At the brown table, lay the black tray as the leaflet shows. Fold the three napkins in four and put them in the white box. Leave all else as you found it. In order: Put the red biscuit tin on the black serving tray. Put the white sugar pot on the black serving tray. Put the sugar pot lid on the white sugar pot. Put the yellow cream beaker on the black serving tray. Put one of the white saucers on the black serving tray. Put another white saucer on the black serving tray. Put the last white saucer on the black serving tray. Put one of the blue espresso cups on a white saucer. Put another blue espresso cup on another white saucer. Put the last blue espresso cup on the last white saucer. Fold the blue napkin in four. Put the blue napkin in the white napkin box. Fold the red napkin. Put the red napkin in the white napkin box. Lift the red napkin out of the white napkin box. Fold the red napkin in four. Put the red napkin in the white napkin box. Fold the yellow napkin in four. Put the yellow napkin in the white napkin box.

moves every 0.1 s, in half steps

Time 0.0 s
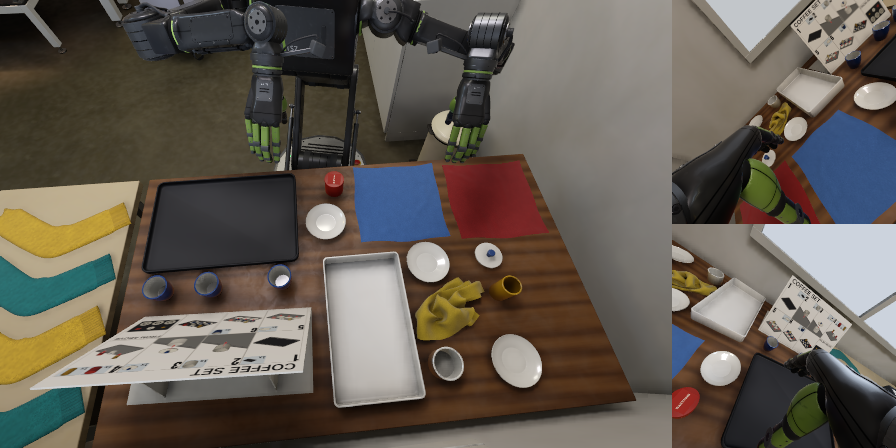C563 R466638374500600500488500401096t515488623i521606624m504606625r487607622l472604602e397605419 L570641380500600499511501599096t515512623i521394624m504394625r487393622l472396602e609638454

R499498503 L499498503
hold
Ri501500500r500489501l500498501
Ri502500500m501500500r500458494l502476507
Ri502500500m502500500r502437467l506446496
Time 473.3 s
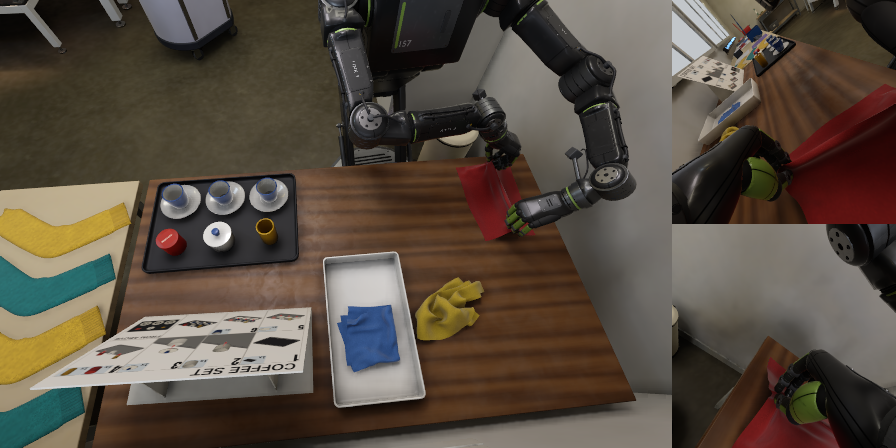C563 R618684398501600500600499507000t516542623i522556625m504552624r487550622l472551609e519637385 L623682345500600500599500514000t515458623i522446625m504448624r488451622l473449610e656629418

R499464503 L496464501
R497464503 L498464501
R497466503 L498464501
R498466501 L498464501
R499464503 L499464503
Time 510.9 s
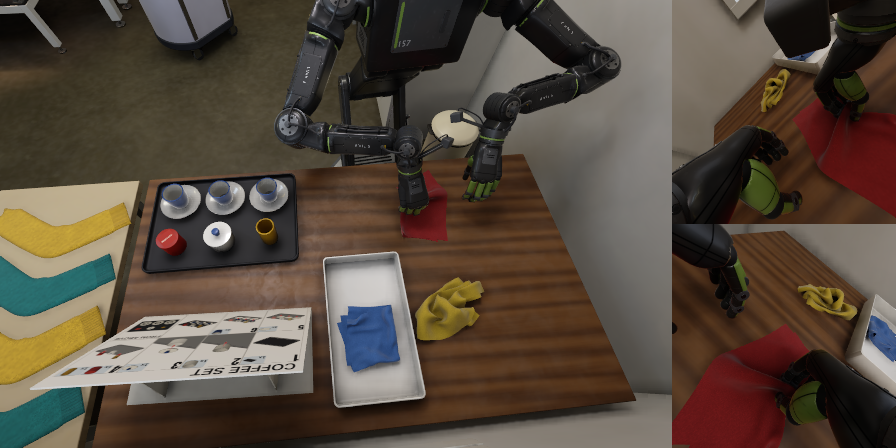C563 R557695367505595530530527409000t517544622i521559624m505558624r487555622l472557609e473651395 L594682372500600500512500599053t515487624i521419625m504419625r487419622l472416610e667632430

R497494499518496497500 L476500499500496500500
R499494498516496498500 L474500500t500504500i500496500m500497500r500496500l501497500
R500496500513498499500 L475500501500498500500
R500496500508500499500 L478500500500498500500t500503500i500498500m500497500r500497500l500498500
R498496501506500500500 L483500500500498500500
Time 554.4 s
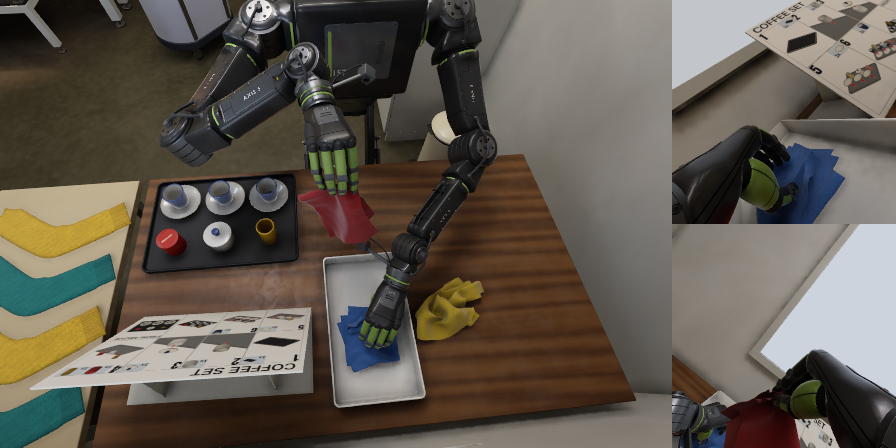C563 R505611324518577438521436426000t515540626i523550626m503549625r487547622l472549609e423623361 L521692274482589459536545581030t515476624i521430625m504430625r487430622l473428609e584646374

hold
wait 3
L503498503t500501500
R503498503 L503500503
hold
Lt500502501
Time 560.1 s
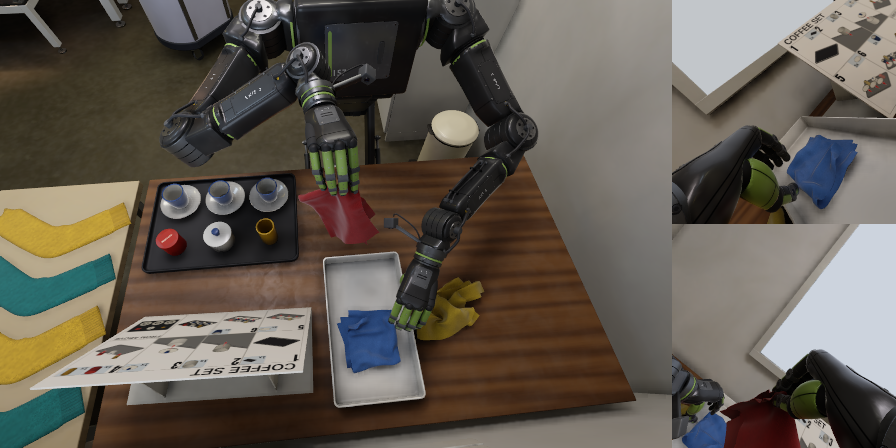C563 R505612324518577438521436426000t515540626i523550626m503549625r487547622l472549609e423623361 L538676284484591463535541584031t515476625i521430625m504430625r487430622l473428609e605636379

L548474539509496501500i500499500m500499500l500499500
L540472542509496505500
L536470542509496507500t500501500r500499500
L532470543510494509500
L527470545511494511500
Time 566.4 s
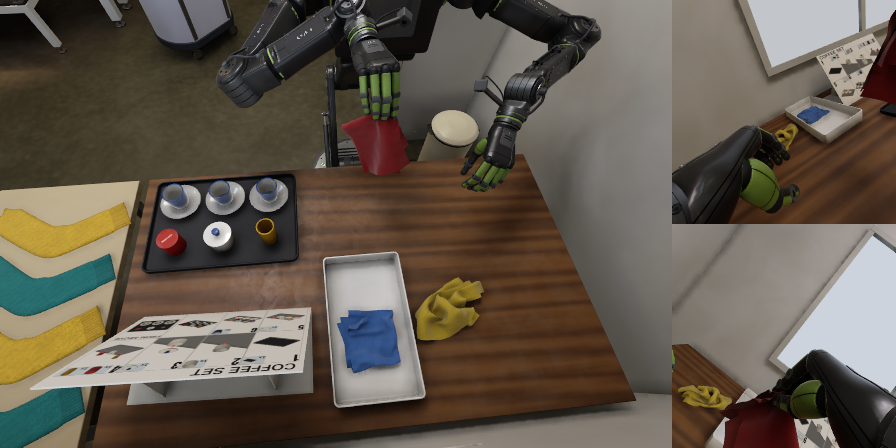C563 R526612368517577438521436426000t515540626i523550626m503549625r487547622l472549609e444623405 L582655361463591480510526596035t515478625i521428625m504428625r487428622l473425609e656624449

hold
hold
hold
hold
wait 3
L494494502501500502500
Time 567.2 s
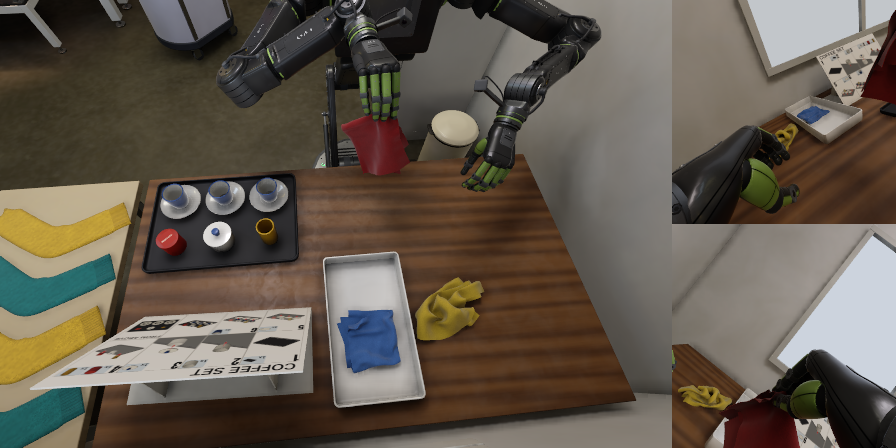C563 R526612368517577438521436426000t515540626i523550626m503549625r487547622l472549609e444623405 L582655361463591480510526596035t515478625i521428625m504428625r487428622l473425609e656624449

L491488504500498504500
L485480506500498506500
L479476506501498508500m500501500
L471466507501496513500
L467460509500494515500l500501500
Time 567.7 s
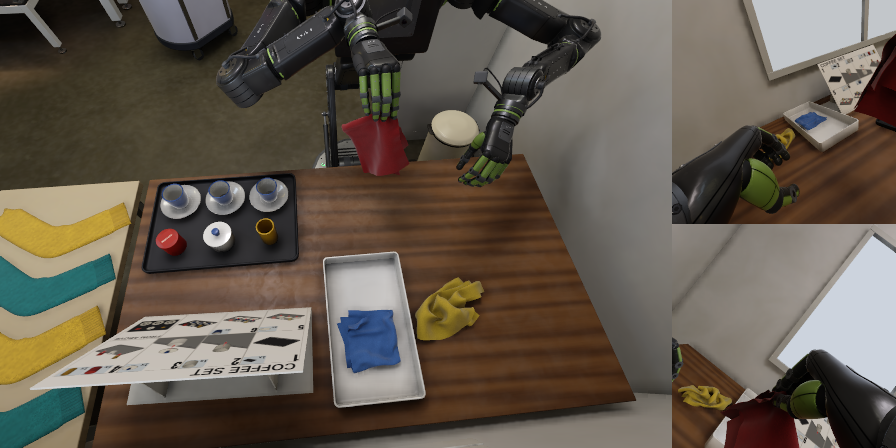C563 R526612368517577438521436426000t515540626i523550626m503549625r487547622l472549609e444623405 L577649362457588479506526596035t515478625i521428625m504428625r487428622l473425609e655624448

L465456509500494517500
L461454511501496519500t500499500i500501500r500501500
L461454509501496519500
L461456509500494517500t500498499l500501500
L461458509498494518500t500499500m500501500
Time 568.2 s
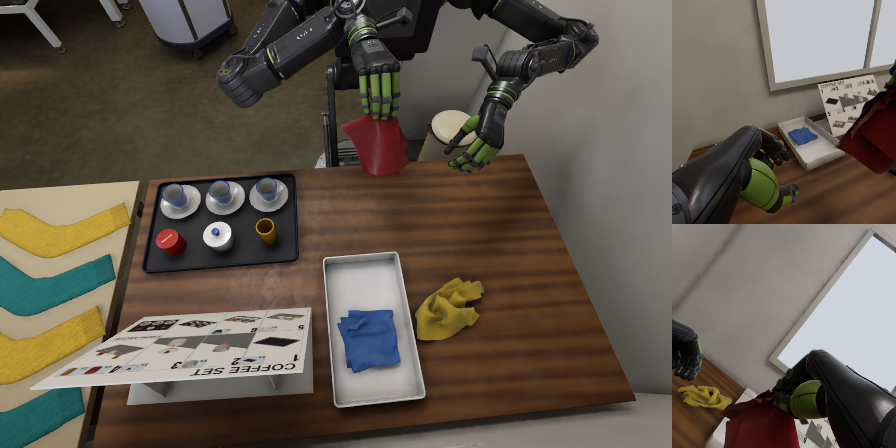C563 R526612368517577438521436426000t515540626i523550626m503549625r487547622l472549609e444623405 L567637364444579477497525597033t515477624i521429625m504428625r487429622l473426609e652624444

L462460508498494518500
L464470506500494515500
L467478502499494513500
L467488498498496512500e484512482
L468496495497496510500e482512481
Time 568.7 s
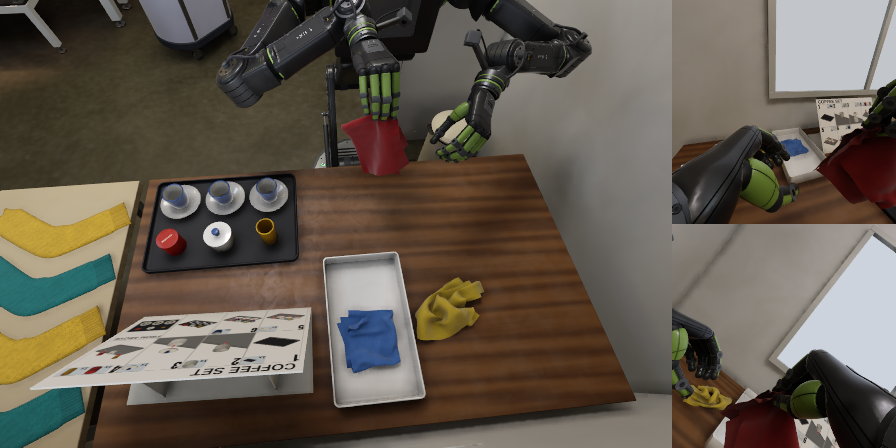C563 R526612368517577438521436426000t515540626i523550626m503549625r487547622l472549609e444623405 L557630364434570473488526596032t515477625i521429625m504429625r487429622l473427609e648627439

L469502493497496510500
L471506492499496509500
L473506491498496507500
L474506493498496507500
L476504494498496507500
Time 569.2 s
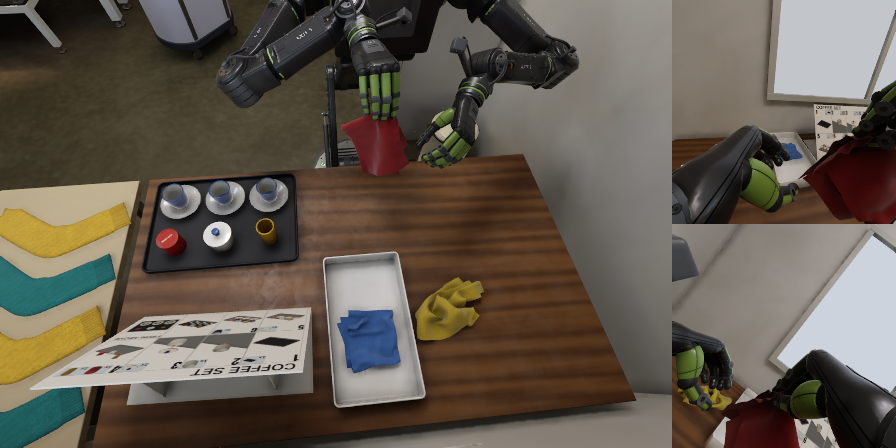C563 R526612368517577438521436426000t515540626i523550626m503549625r487547622l472549609e444623405 L549631361430565470483526595032t515477625i521429625m504429625r487429622l473427609e642632434

L481502497498498505500
L487500499499498503500
L493500498
L496500501
hold
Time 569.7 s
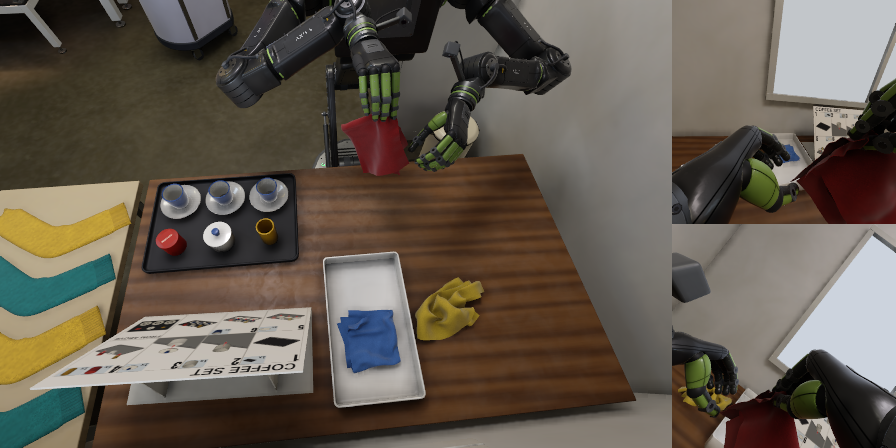C563 R526612368517577438521436426000t515540626i523550626m503549625r487547622l472549609e444623405 L546632360429563468480526595032t515477625i521429625m504429625r487429622l473427609e639635432

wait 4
L501498502
hold
hold
L499500503
L496502501
L491506499
L486508497
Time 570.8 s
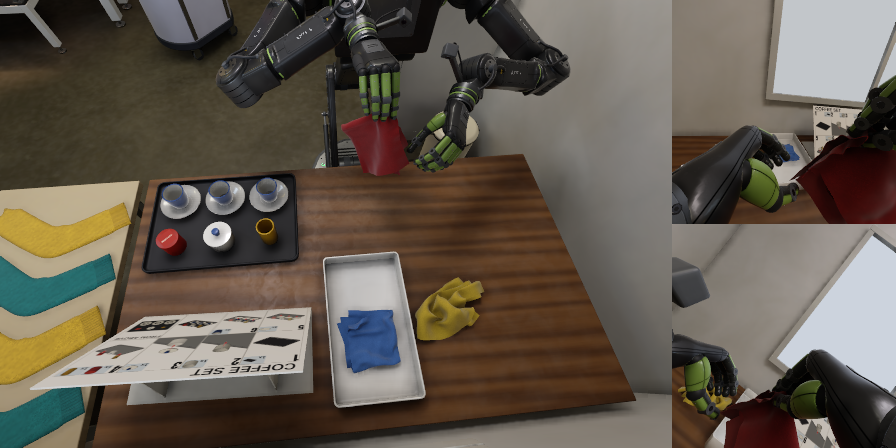C563 R526612368517577438521436426000t515540626i523550626m503549625r487547622l472549609e444623405 L545633360429563468480526595032t515477625i521429625m504429625r487429622l473427609e639635432

L484510498
L486510497
L486510497
L487510499
L489506500
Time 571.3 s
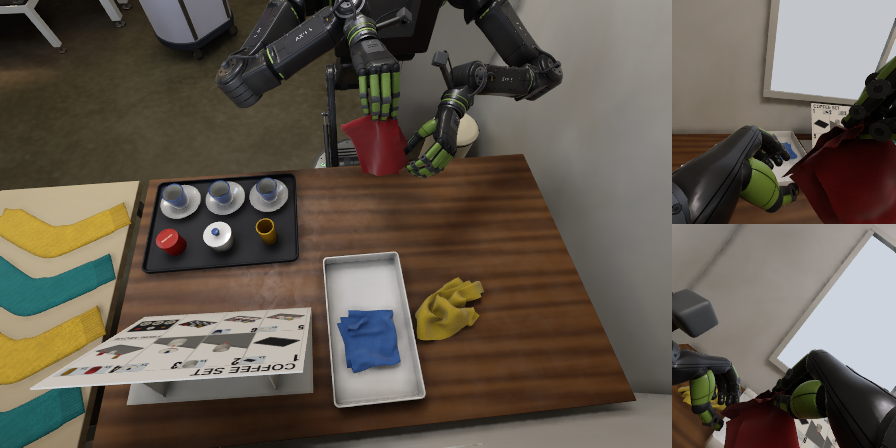C563 R526612368517577438521436426000t515540626i523550626m503549625r487547622l472549609e444623405 L541636359429563468481526595032t515477625i521429625m504429625r487429622l473427609e635638430

L494502500
L498500501
hold
hold
Lt500494500i500505500m500505500r500505500l500505500
hold
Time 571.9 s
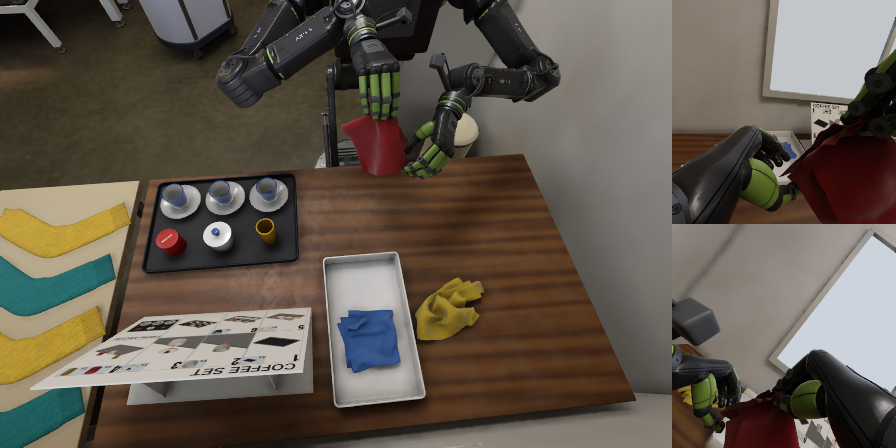C563 R526612368517577438521436426000t515540626i523550626m503549625r487547622l472549609e444623405 L540637358429563468480526595030t515475625i521430625m504431625r487430622l472428609e634639430

Lt500494500i500505500m500505500r500505500l500505500
Lt500495500i500505500m500505500r500505500l500505500
Lt500495500i500505500m500505500r500505500l500505500
Lt500495500i500505500m500505500r500505500l500506500
Lt500495500i500505500m500505500r500505500l500506500
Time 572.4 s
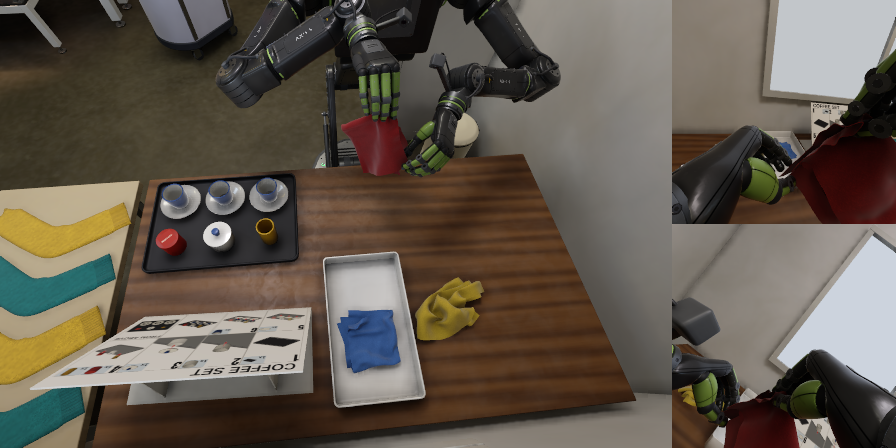C563 R526612368517577438521436426000t515540626i523550626m503549625r487547622l472549609e444623405 L540637358429563468480526595012t515466625i521439625m504439625r487438622l472437609e634639430

Lt500495500i500505500m500505500r500505500l500506500
Lt500495500i500505500m500505500r500506500l500506500
Lt500495500i500506500m500505500r500506500l500506500
Lt500495500i500506500m500505500r500506500
Lt500493500i500506500m500505500r500506500l501506500
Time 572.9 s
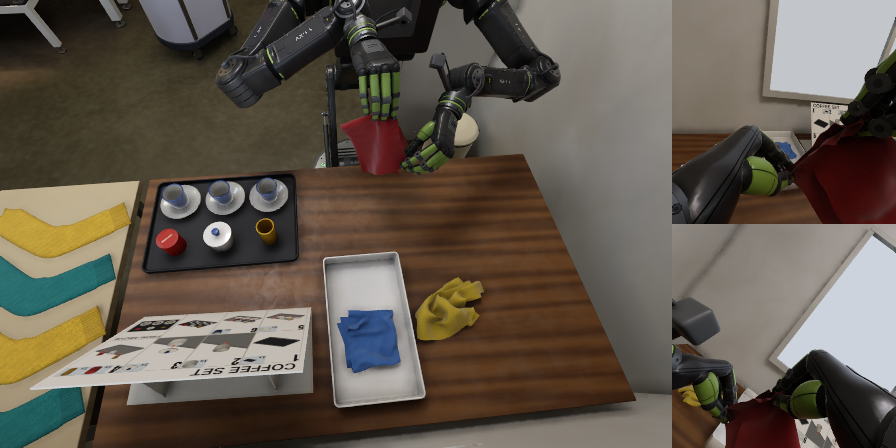C563 R526612368517577438521436426000t515540626i523550626m503549625r487547622l472549609e444623405 L540637358429563468480526595000t515460625i521446626m504447626r487448622l472447610e634639430

Li500507498m500505500r500506500
Li500506498
Lt501486496i499509497m500505498
Lt503477492i498512495m500507496
Lt504472489i498514494m501508496
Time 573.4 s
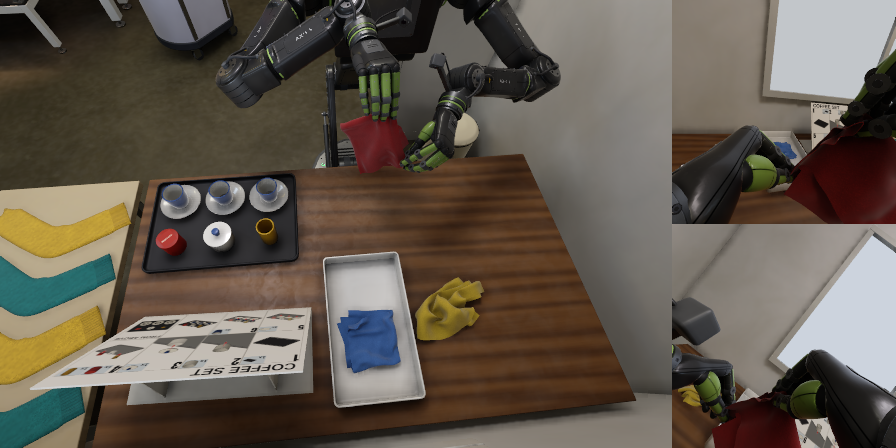C563 R526612368517577438521436426000t515540626i523550626m503549625r487547622l472549609e444623405 L540637358429563468480526595000t513458626i521450626m503450626r487453622l473451610e634639430

hold
Lt504474490
hold
hold
hold
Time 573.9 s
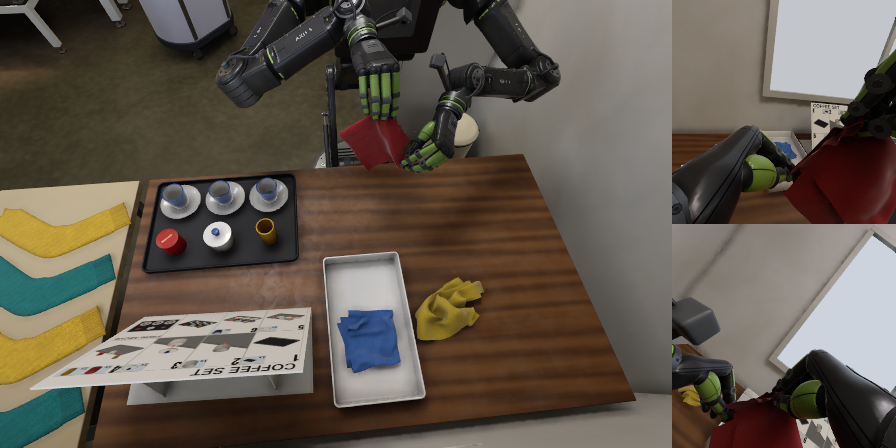C563 R526612368517577438521436426000t515540626i523550626m503549625r487547622l472549609e444623405 L540637358429563468480526595000t513457625i522450626m505450626r487453622l473451610e634639430

hold
hold
hold
hold
hold
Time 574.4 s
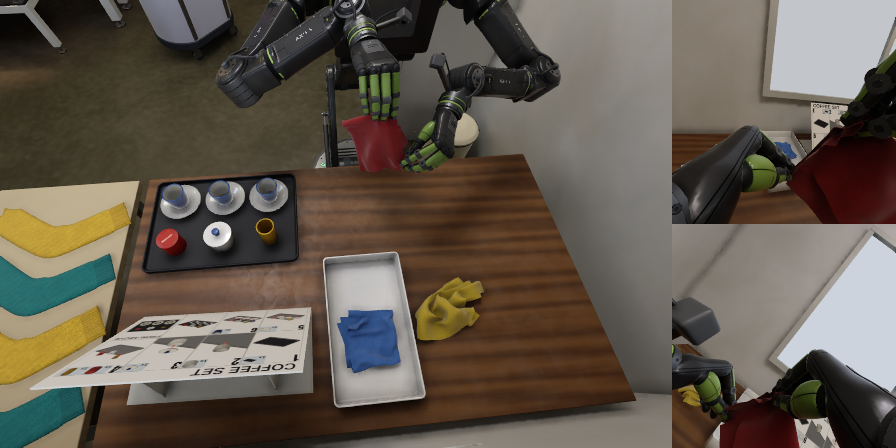C563 R526612368517577438521436426000t515540626i523550626m503549625r487547622l472549609e444623405 L540637358429563468480526595000t513457625i522450626m505450626r487453622l473451610e634639430

hold
hold
hold
hold
hold
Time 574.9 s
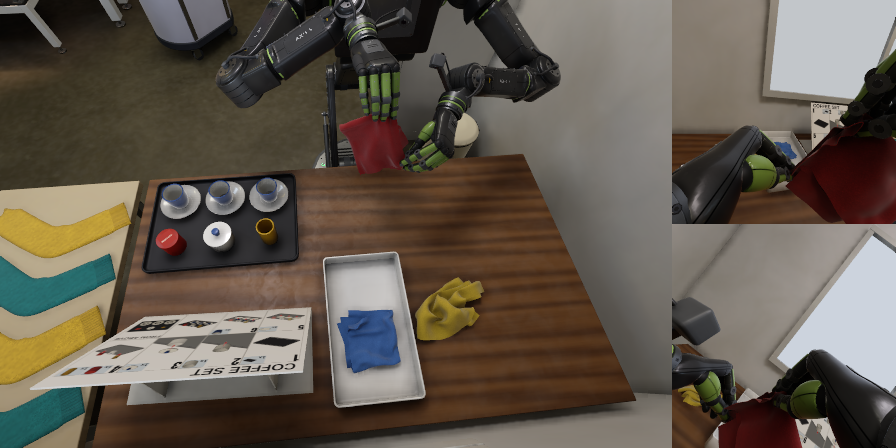C563 R526612368517577438521436426000t515540626i523550626m503549625r487547622l472549609e444623405 L540637358429563468480526595000t513457625i522450626m505450626r487453622l473451610e634639430

hold
hold
hold
hold
hold
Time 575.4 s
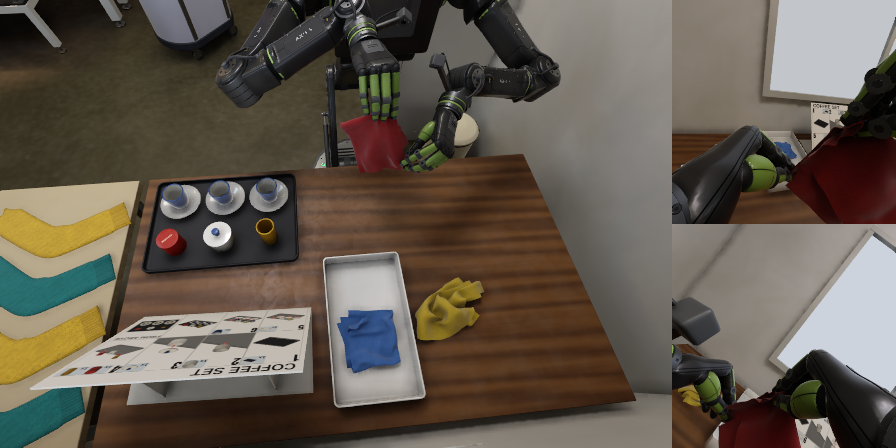C563 R526612368517577438521436426000t515540626i523550626m503549625r487547622l472549609e444623405 L540637358429563468480526595000t513457625i522450626m505450626r487453622l473451610e634639430

hold
hold
hold
hold
hold
hold
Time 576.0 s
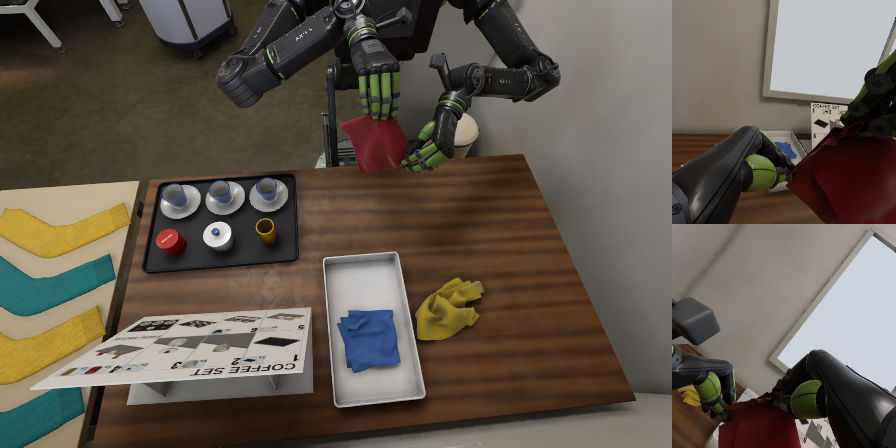C563 R526612368517577438521436426000t515540626i523550626m503549625r487547622l472549609e444623405 L540637358429563468480526595000t513457625i522450626m505450626r487453622l473451610e634639430

R499498503t502518493i497490496m501497498r500501500l500502500
R498498501t501511496i497495498m501499499r500503500l500503500
R496498500t500496499i498507500m501509500r500510500l500509500
R496500500t500498499i499507501m500505500r500505500
R496502500t501490499i499515500m500513500r500511500l500513500
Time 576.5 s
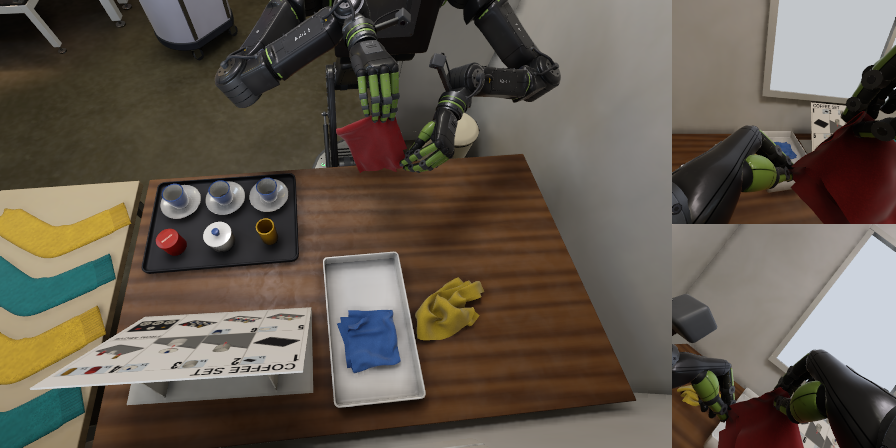C563 R525612367517577438521436426002t515538624i521555626m504556625r487554622l472556609e443624405 L540637358429563468480526595000t513457625i522450626m505450626r487453622l473451610e634639430

R494502500t500496500i500505499m500503500r500503500l500505500
R491504499502498499500t500491500i500507499m500509500r500509499l501508500 L501494504499500498500
R488508498504498499500t500498500i500500499m500502500r500504500l500503500 L504490505499500496500
R483512496505498496500t500494500i500505500m500506500r500509500l500507500 L506486504499500492500
R481514495509496494500t500498500i500501500m500502500r500503500l500503500 L509482505497498488500e505472491
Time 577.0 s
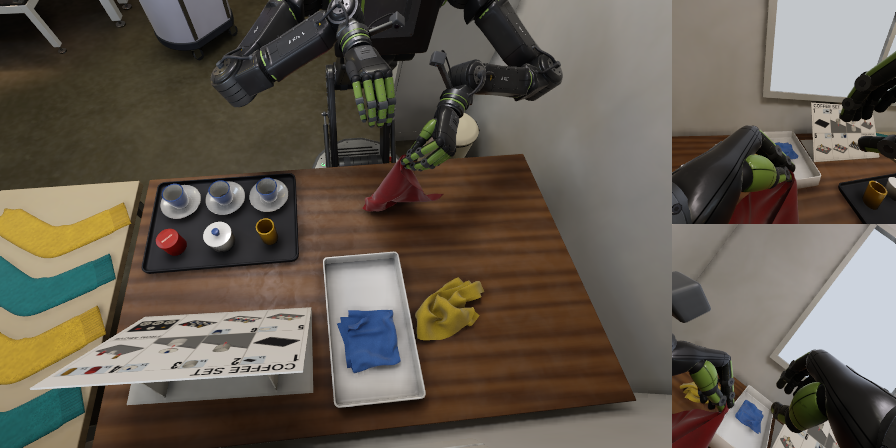C563 R522614366519578440521437425020t515530624i521564625m504565625r487564622l472567609e439625408 L541636359431565468481527595000t513457625i522450626m505450626r487453622l473451610e635637430

R476518494510496494500t500495500i500505500m500504500r500505500l500505500 L511474506496498484500
R474522495510496494500t500498500i500502500m500502500r500502500l500502500 L514470507497498482500
R472526494512494493500t500497500i500503500m500503500r500503500l500503500 L514470507496498480500
R472528494514494492500t500498500i500502500r500502500 L514468507496498478500
R474528495515494490500t500498500 L514466509496498478500
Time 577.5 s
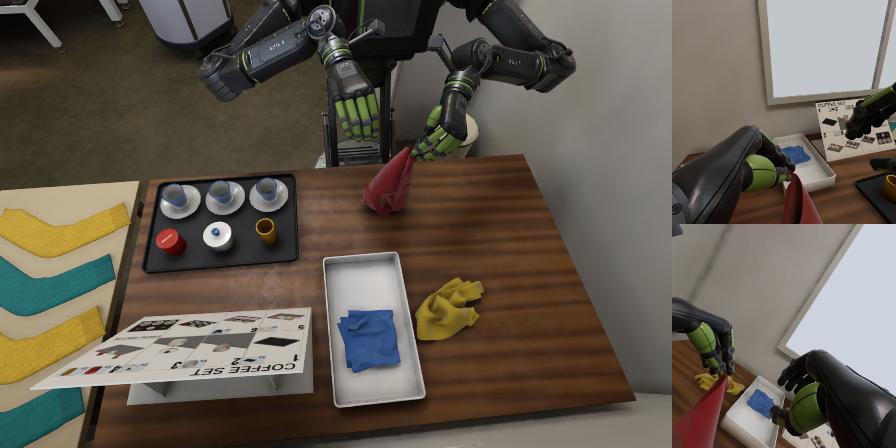C563 R516620365526582449521444420028t515525624i521569625m504569625r487569622l472571609e429629416 L545630360442574464484532593000t513456625i522449626m505449627r487453622l473451610e636627427

R479528495515494490500m500501500r500501500l500501500 L514464509496498478500
R485532495515494488500 L514466507495498476500
R490534495514494486500 L512468508495498476500
R495536498516494485500 L512468508493498477500
R499538498516494485500 L510466509490498476500
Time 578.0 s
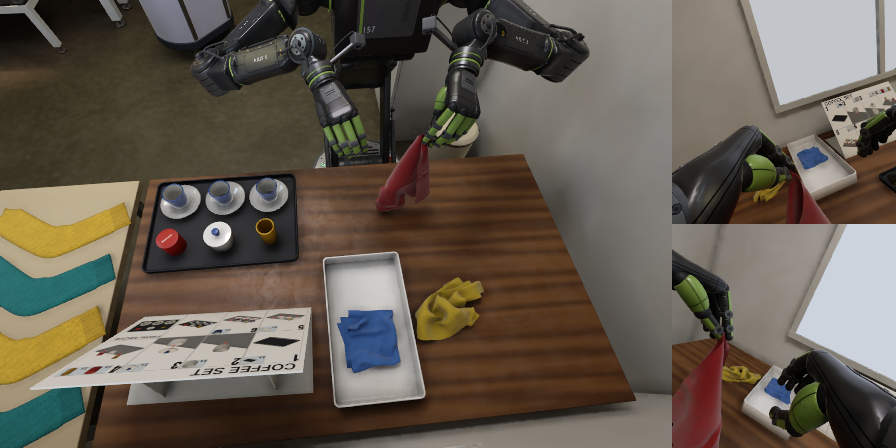C563 R512631364540585465520455413031t515524624i521570625m504570625r487571622l472573609e422632425 L549620362462583459491541591000t513456625i522449626m505449627r487453622l473451610e635617424

R502540499517496483500e485508521 L508466510492498475500
R503540501516496481500e487510522 L507466508492496475500e489458489
R502538499516496481500 L507468508490496476500e489456489
R502540499516496481500 L508466510489496478500
R504540500514496481500 L508470510492496480500
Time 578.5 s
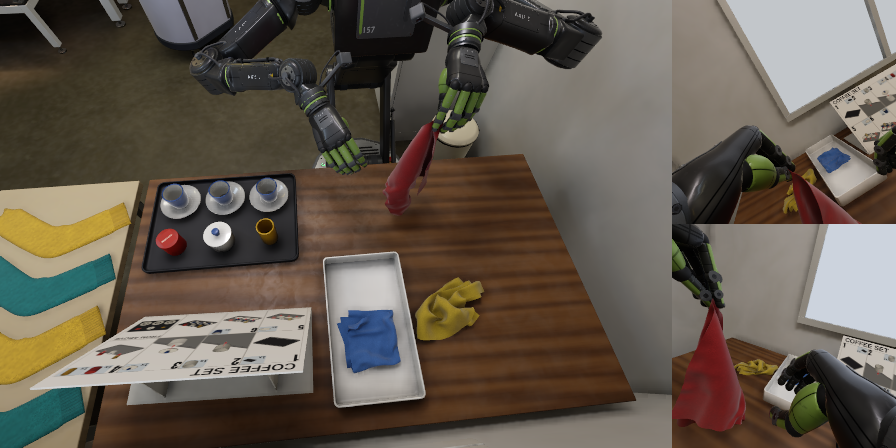C563 R513643363556581481517466407031t515524624i521570625m504570625r487571622l472573609e418636431 L552612363483585451498550587000t513456625i522449626m505449627r487453622l473451610e632607421

R504540500514496481500 L507472508492496480500
R504538500514498481500 L507478506492496484500
R502534499515498483500 L504482505493498488500
R503528501512498487500 L504486505494498491500
R503524501508500488500 L504490505498498494500
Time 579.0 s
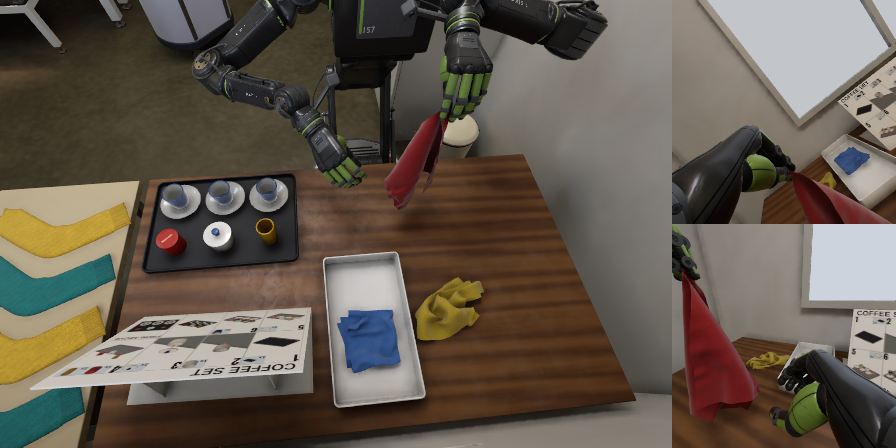C563 R514653364569572493515477404031t515524624i521570625m504570625r487571622l472573609e417640435 L554606364497583445503555583000t513456625i522449626m505449627r487453622l473451610e630601420

R503516501505500491500 L501494504
R503508503504500494500
R503504501
R501500502 L503498503498500501500
hold
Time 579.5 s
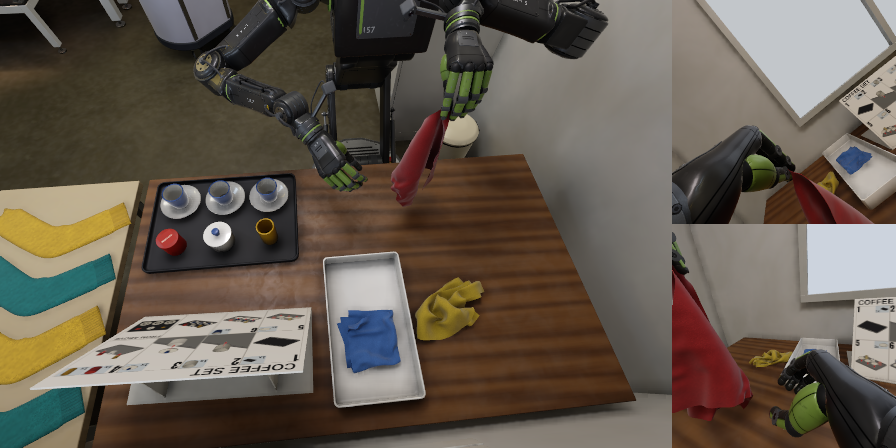C563 R515656364572569495513479403031t515524624i521570625m504570625r487571622l472573609e417641436 L554606364498583444503556583000t513456625i522449626m505449627r487453622l473451610e630601420

hold
hold
hold
hold
hold
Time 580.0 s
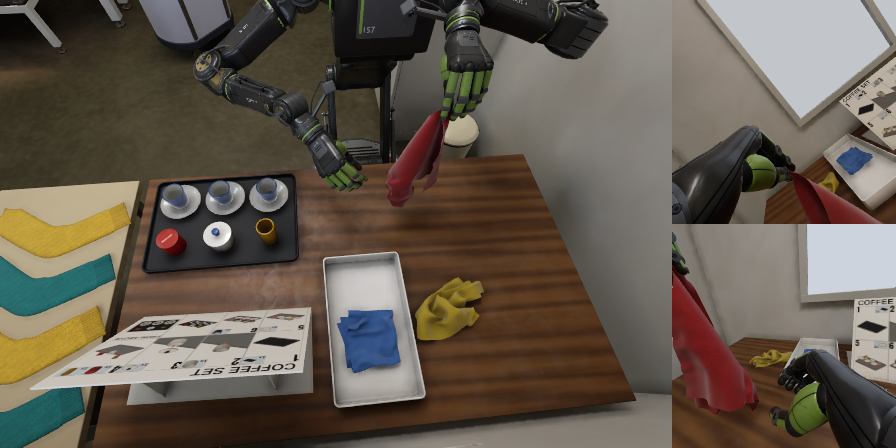C563 R515656364572569495513479403031t515524624i521570625m504570625r487571622l472573609e417641436 L554606364498583444503556583000t513456625i522449626m505449627r487453622l473451610e630601420

L503498503
hold
hold
hold
hold
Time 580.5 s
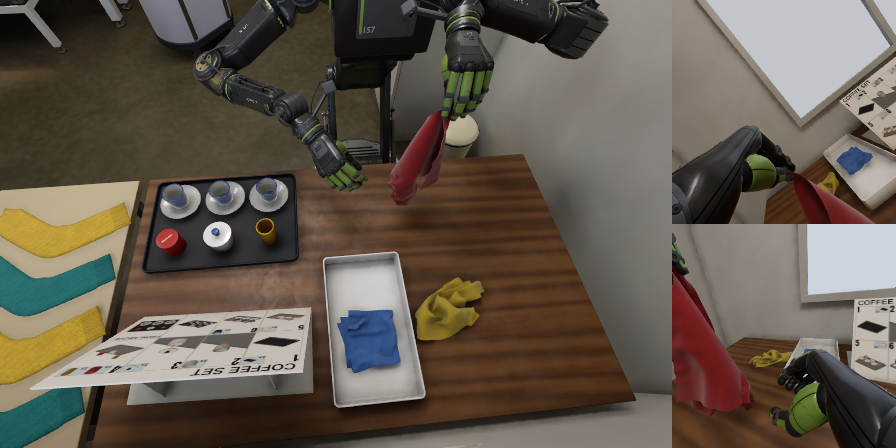C563 R515656364572569495513479403031t515524624i521570625m504570625r487571622l472573609e417641436 L554606364498583444503556583000t513456625i522449626m505449627r487453622l473451610e630601420

hold
hold
hold
hold
hold
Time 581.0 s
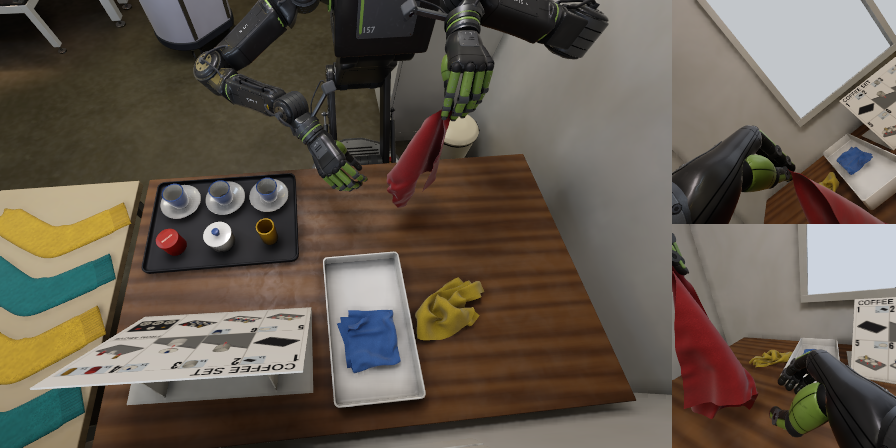C563 R515656364572569495513479403031t515524624i521570625m504570625r487571622l472573609e417641436 L554606364498583444503556583000t513456625i522449626m505449627r487453622l473451610e630601420

hold
hold
hold
hold
hold
